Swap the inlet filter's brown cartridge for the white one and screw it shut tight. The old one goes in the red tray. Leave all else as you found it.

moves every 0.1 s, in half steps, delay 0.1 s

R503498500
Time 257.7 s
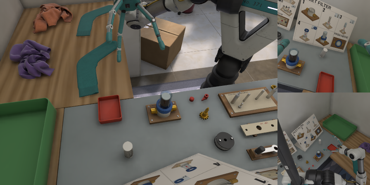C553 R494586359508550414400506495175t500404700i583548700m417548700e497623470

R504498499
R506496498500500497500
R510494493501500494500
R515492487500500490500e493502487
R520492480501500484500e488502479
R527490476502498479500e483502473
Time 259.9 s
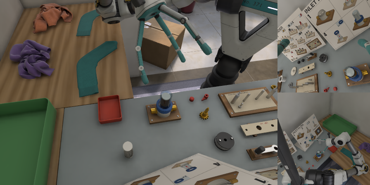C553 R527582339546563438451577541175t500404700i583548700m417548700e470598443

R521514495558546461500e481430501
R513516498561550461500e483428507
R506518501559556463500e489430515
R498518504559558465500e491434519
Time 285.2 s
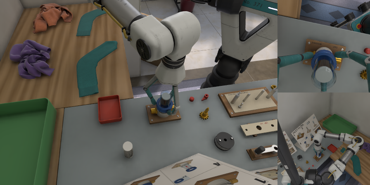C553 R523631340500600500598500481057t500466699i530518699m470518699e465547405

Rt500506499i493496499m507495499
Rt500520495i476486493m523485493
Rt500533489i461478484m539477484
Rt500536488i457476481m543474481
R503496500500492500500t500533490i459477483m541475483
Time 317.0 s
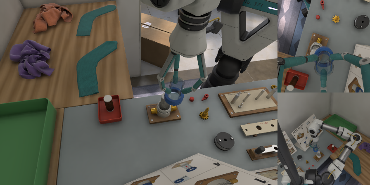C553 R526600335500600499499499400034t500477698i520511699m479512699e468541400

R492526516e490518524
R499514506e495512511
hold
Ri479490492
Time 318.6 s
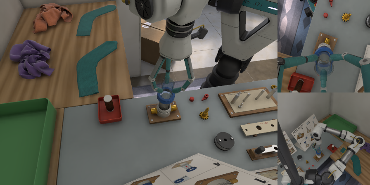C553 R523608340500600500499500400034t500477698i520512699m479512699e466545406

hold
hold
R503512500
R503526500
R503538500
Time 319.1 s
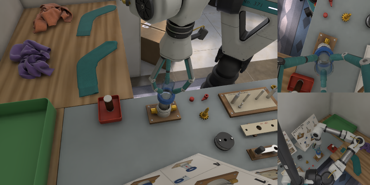C553 R523609340500600500499500400034t500477698i520512699m479512699e466546406

R503542500
R503544500498502501500
R503544500i480489493m521491494
R500536500
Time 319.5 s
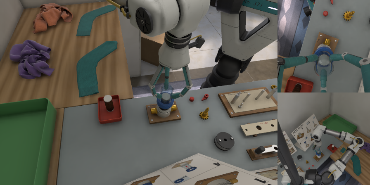C553 R523616340500600500499500400034t500477698i520512699m479512699e465549405

R503526500e497510507
R503520500
R503514500t500509498i485492495m516493495
Rt500503500i495497499m505498499
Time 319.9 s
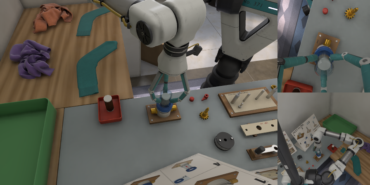C553 R523622340500600500498500400034t500478698i520512699m479512699e465551406

R503504500t500499500i500501500m499500500
Rt500499500i501501500m499501500
Rt500498500i501501500m498501500
Rt500498500i501501500m498501500
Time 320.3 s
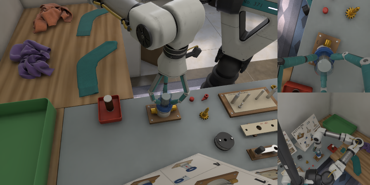C553 R523623340500600500498500400038t500476699i522513699m477513699e464552406

Rt500494500i505503500m495503500
Rt500491500i508505500m493504500
Rt500492501i507504500
Ri504502500m496502500
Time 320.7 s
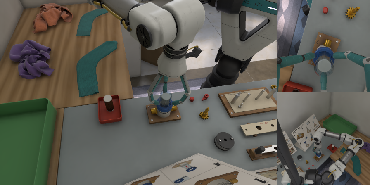C553 R523623340500600500498500400054t500467699i529517699m471517699e464552406

Rt500498500
Rt500499500
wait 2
R503512500t500496500i504502500m497502500
R503526500
R503538500
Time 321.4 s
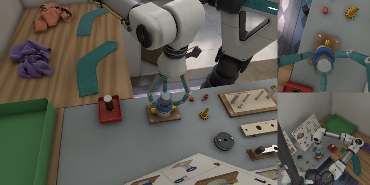C553 R523624340500600500498500400061t500463699i532518699m468518699e464552406

R503538500
R503526500
hold
hold
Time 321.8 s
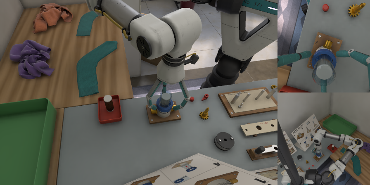C553 R523630340500600500498500400067t500460699i534520699m466520699e464555405

R503500500
hold
hold
Rt500505500i495497500m504498500
Rt500510500i491495500
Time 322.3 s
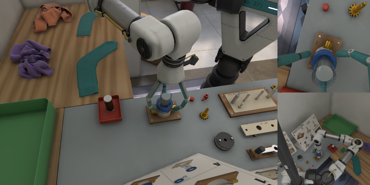C553 R523631340500600500498500400067t500460699i534520699m466520699e464556405

Rt500505500i496498500m504498500
Rt500505500i500501500m504497500
Rt500499500i501500500m504497500
Rt500501500i498498500m501499500
Rt500515496i481489495m517490495
Rt500529491i465480488m533481488
Rt500537487i456475481m543475481
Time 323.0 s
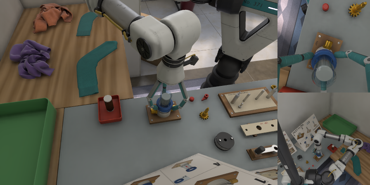C553 R523631340500600500498500400052t500468699i529516699m472516699e464556405

Rt500534489i458476483m542476483
R503496498501506502500t500531490i460476483m540477484
R503496498501518502500i461476484m539478484
R503496498500548500500t500529491i462477485m537479485
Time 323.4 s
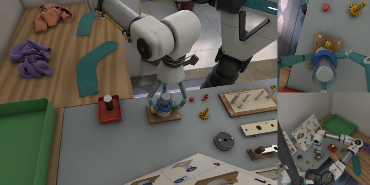C553 R523631340500600500497500400051t500470698i529516699m473516699e464556405

R503496500500586500500i462479485e499494508
R503498500500616500500m536478486
R503498498500630500500
R502498499500636500500e499492508
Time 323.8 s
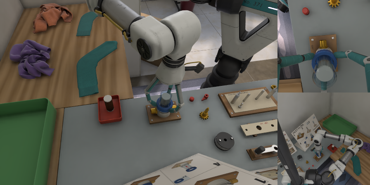C553 R523631340500600500449500414051t500470698i529516699m473516699e464555405

R502498499498638501500
R502498499498638501500
R502498499498638501500e499492508
R500498500500638500500t500530491i461479485m537478485
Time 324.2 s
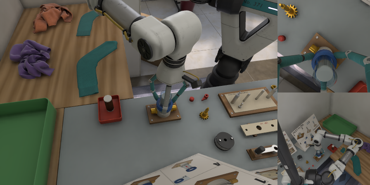C553 R523631340500600500403500477051t500469698i528516699m472516699e464554405

R500498500500638500500
R500498500500638500500e499494508
R500498500498638501500
R501498502498638501500
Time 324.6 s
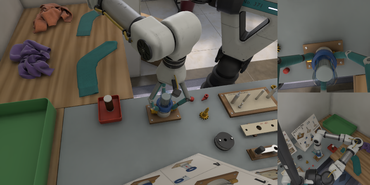C553 R523631339500600500416500554051t500469698i528516699m472516699e464553405

R501498502500638500500e500490507
R500498503500638500500
R500498503500638500500
R500498503498638501500
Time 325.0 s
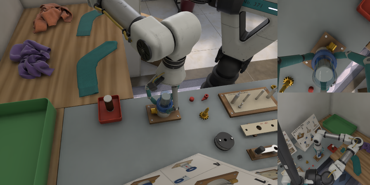C553 R523631339500600500481500598051t500469698i528516699m472516699e465551405

R501498504498638501500e500494507
R502498503500638500500
R502498503500638500500t500529491i463478485m538480485e502488503
R502498503500638500500
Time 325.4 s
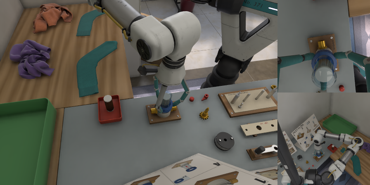C553 R523631339500600500558500582051t500469698i528516699m472516699e465550405

R502498503501638502500
R502498503500638500500e502492503
R502498503500638500500
R502498503498612501500t500515496i480489494m520489494
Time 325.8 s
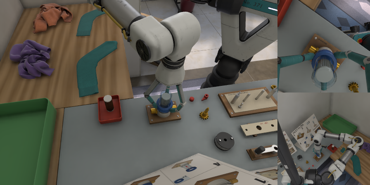C553 R523631339500600500599500514051t500470698i529516699m473516699e465548405

R504498502501568502500t500499500i499500500m500499500
R504498502501504502500i501500500m499500500
R504498502501440502500t500499500i501500500m499501500e498500504
R504498502500394500500t500499500i502501500m499501500
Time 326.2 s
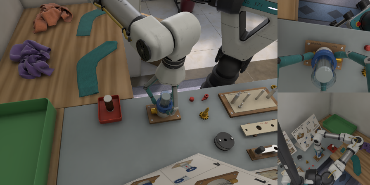C553 R523631340500600500598500483055t500467699i530517699m470516699e465547405

R503498500500370500500t500498500i502501500m499502500
R503496500500362500500t500498500i502501500
R503498500500360500500e497510507
R503498500500360500500
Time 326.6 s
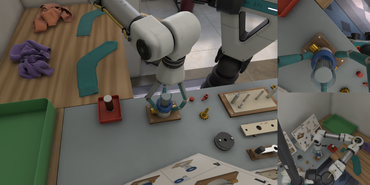C553 R523631340500600500584500553060t500465699i532518699m468518699e465549405

R504498499501360502500t500499500i501501500m499500500
R503498500501360502500t500498500
R503498500501360502500t500498501e496510505
R503498500500360500500
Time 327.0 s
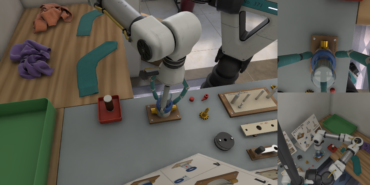C553 R523631340500600500518500598062t500463699i533519699m468518699e465550405

R503496500500360500500
R503498500502360499500e497510507
R502498499502360499500
R503498500500360500500
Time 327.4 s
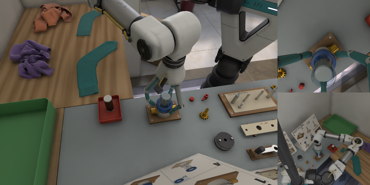C553 R523631340500600500440500580063t500462699i533519699m468518699e465552405

R503498500500360500500
R503498500500360500500e497508507
R503498500501360502500
R503498500500360500500
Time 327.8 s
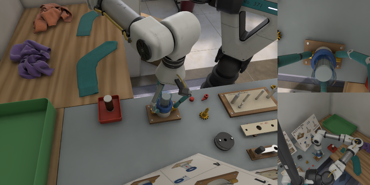C553 R523631340500600500401500511063t500462699i533519699m468518699e464553405

R503498500500360500500e499508506
R503498500502360499500
R503496500501360502500
R504496499501360502500
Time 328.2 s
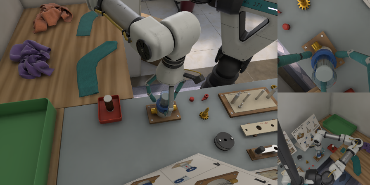C553 R523631340500600500424500435063t500462699i533519699m468518699e464554405

R503498500500360500500e499506506
R503498500502384499500t500505500i496498500m504498500
R503498500500426500500
R503498500500464500500t500505500i496498500
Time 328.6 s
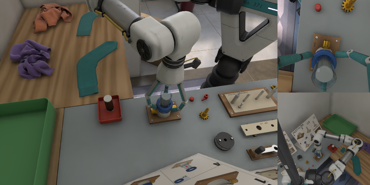C553 R523631340500600500489500401058t500465700i531518699m470517699e464555405

Rt500501500i500500501m500500501
Rt500513497i485490496m516491496
Rt500526492i468480489m533481489
Rt500536487i456474480m545475480
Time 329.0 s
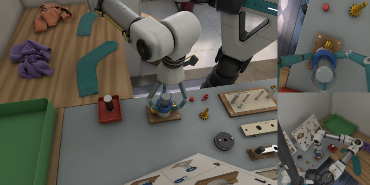C553 R523631340500600500499500400053t500468699i528517699m471516699e464555405

Rt500534489i458475482m542476482
R502496499501508502500t500532490i460476483m540476483
R502496499501546502500t500531491i461477484
R502496499500590500500t500530491m538475484
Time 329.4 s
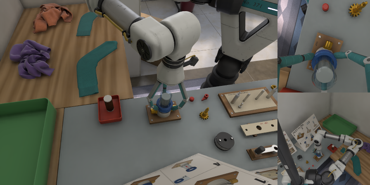C553 R523631340500600500496500400051t500469698i528516699m473517699e464556405

R503496500498622501500i461479485e499494508
R503498500498636501500t500530491m537476485
R502498499500640500500
R502498499500642500500t500529491e501492504
